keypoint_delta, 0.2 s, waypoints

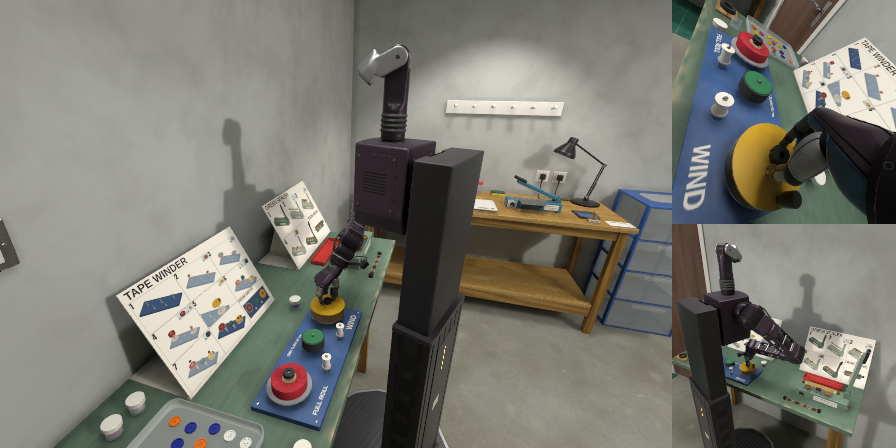R -20 605 844, 0 100 0, -82 0 -57, 17, tips 14 18 105, 12 58 106, 5 38 59, -8 35 51, -18 34 48. Base. Camera 686, 0 38 93, 100 -1 0

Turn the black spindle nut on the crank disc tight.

R500500500t489501500i510499500m500500500l500500500 B500500500
